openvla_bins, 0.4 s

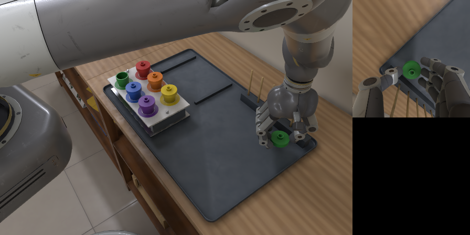R 284 47 791, 7 68 73, -98 -9 17, 44, tips 0 -34 175, 30 31 178, 0 34 178, -30 31 178. Camera 690, -6 -68 -73

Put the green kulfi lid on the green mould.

68 87 131 128 128 128 49 128 129 128 128 128 128 128 127 128 128 128 128
